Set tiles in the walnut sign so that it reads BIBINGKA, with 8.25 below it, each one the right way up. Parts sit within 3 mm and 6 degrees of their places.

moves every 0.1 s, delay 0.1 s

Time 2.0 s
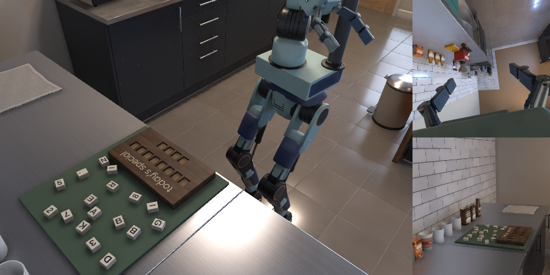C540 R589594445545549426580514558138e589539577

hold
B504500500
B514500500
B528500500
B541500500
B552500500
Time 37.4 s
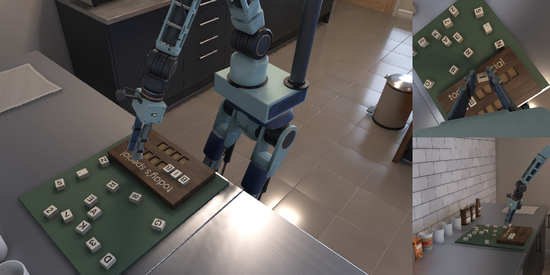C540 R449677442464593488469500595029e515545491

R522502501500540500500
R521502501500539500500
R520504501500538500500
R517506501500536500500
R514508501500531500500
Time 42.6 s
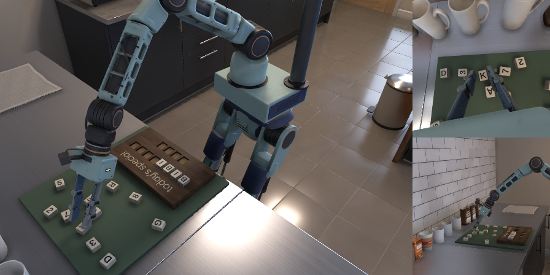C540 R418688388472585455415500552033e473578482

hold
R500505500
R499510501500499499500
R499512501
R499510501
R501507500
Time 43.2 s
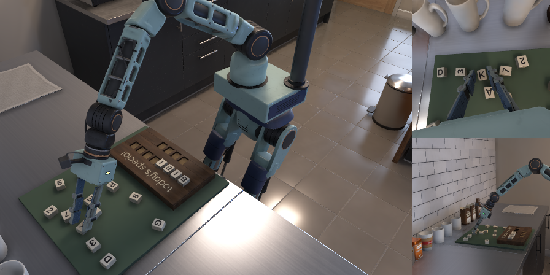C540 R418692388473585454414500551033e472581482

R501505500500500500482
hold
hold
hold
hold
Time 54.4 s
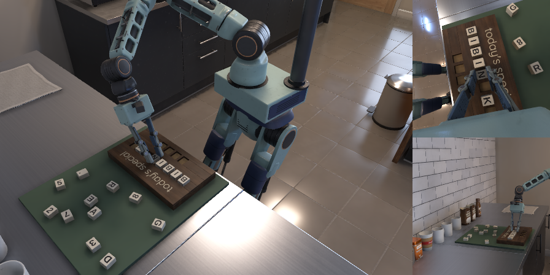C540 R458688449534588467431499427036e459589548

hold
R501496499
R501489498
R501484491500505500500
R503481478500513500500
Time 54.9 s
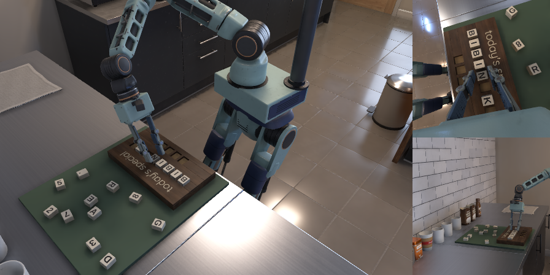C540 R459684447533588466429499429037e461587547

R506482464500520499503e507477481
R508486453500526499500e509473469
R508492448500528499500
R509496447500528500500
R509499447499528500500
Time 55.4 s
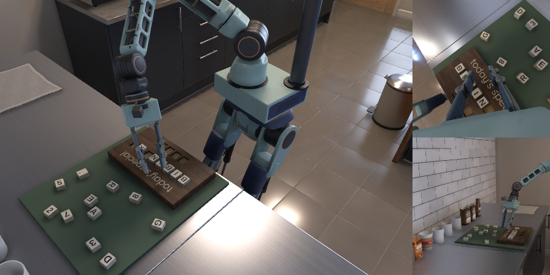C540 R463678422515588455405501469040e467571527

R508502447499529501500
R507504450499529501500e536474431
R506506455499526501500e536483438
R506509461499524500500e539489439
R505513469499521501500e542494443
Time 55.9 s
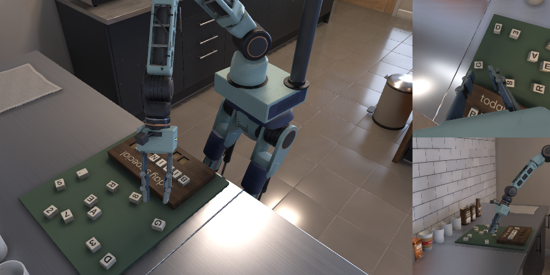C540 R467681397492588453402501519040e485560493

R503516478500517501500e538498452
R500514489500510501500
R499512497
hold
hold
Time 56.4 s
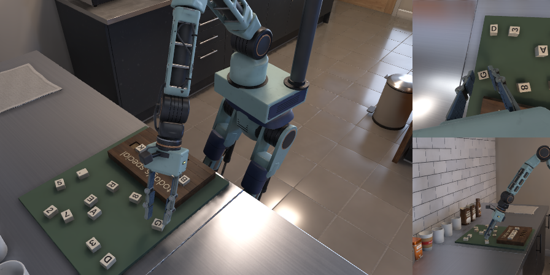C540 R468687390484587454406500534040e496560478

R500500500
hold
hold
R499505499
R499510499
R500512499
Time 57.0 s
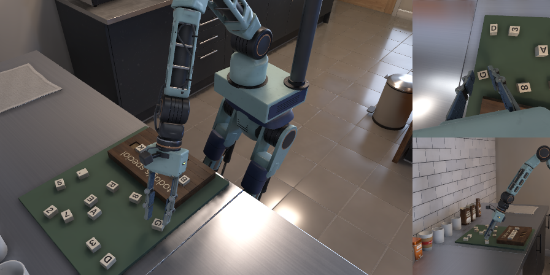C540 R468689390483587454406500534040e496561477

R500510500
R500507500
R500505500500500500481
R500502500
hold
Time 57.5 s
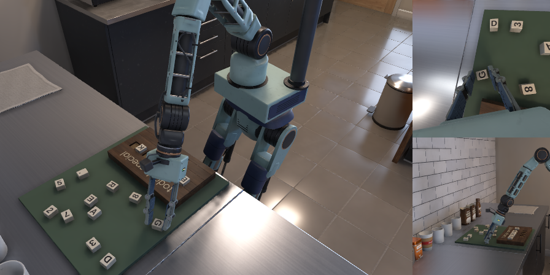C540 R468693390484587454406500534037e497563474

hold
hold
hold
R500499500
R500491501
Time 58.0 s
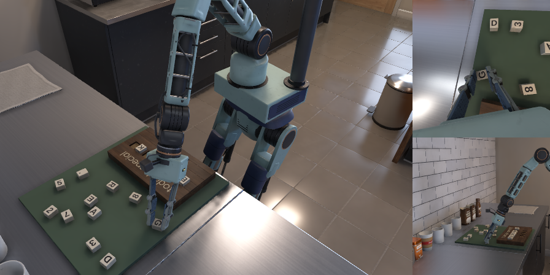C540 R468693390484587454406500534029e497563474

R499482504500502500500
R497476516500512500500
R495475527501524500500
R492478537501533501500e558477497
R490483543501538501500
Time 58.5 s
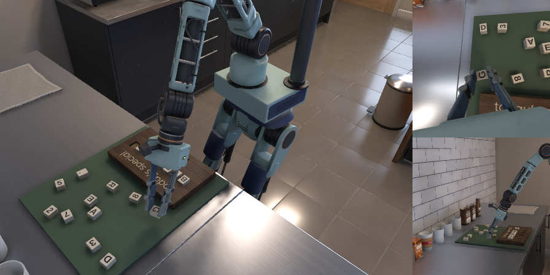C540 R466682399473587460417500556029e513553478

R488488546500540500500
R488492547500541500500
R488495548501541501500
R489497548501541501500
R489499548501541500500
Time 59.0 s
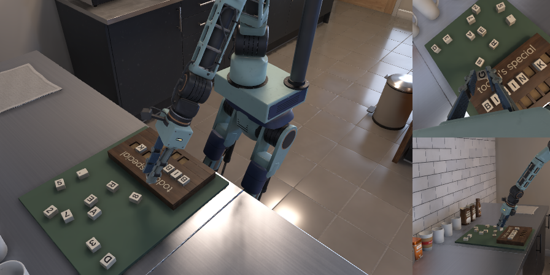C540 R460677424453587488477501597029e532550476

R488501548501541500500
R489503544501540500500e495508489
R491505540501538500500e491510487
R493507533501534500500e490511486
R494509525500528500500
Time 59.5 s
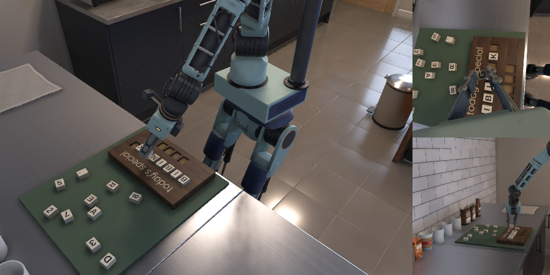C540 R455679448458588524550500587029e529554470

R497511515500517500500
R498511508501508500500
R499506503500503501500
R500502500
R500500500500500500500
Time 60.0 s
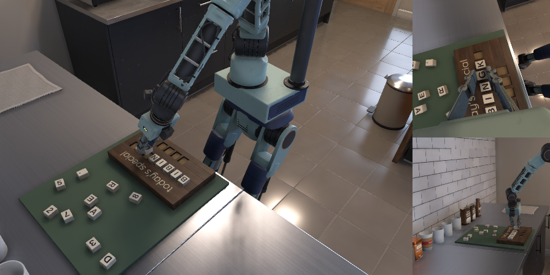C540 R453683454465587533569500573029e527558466

R500500500
hold
hold
hold
R500504500
R500507500499500500500
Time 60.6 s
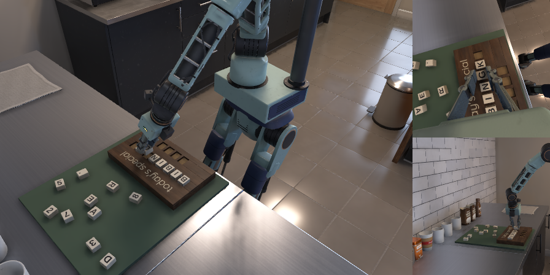C540 R453683454465587533569500573029e527558465

R500508500
R500506500
R500506500
R500505500
R500504500
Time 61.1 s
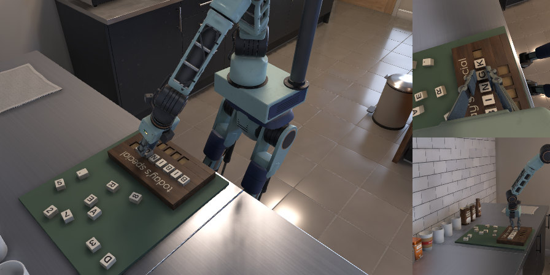C540 R453687454465588533569501573029e526560463

R500504500
hold
hold
R500501500500500499510
R500501500500500499508
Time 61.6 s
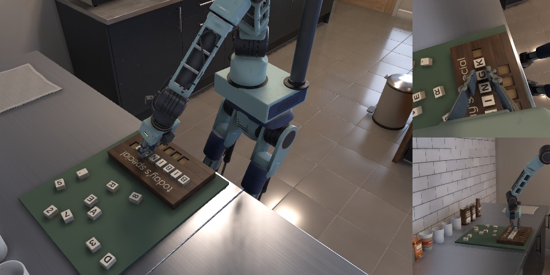C540 R453688454465588533569501573029e526561463

hold
hold
R500499500
R499492498
R496484494500499501500
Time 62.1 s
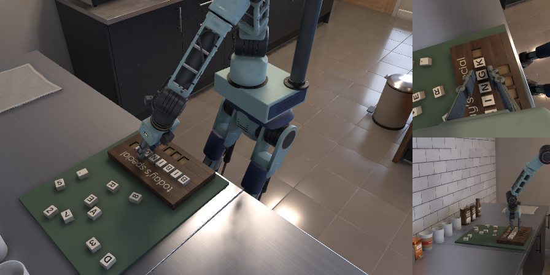C540 R453687453465588533569500573037e526560464

R489480479500498501503
R481480464501498500500
R473485452501497500500
R469491446501497501500
R468497443501496502500
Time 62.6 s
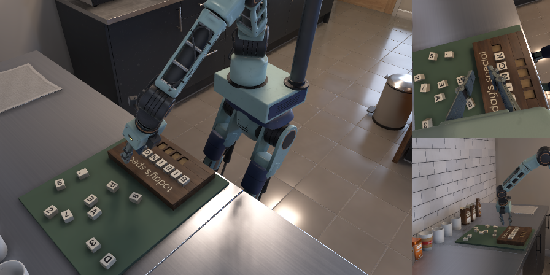C540 R442678433463587532565500576040e521566459

R467501442501496502500
R468505442500496501500
R470509446500496501500
R474514454500496502500
R480519465500496502500
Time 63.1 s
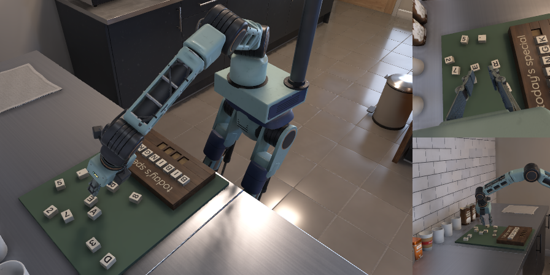C540 R426681404460586532561499580040e507592445

R489518480
R495516492
R499508498
hold
hold
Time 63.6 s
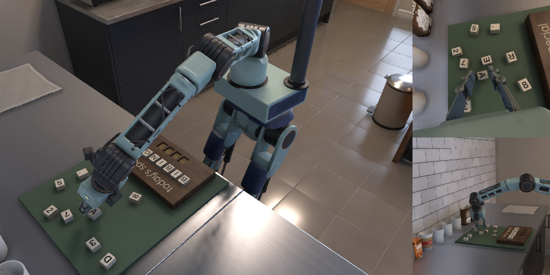C540 R423688398458585531559499581040e504602443

hold
hold
R499505500499499500500
R499509500
R499511501499500500500
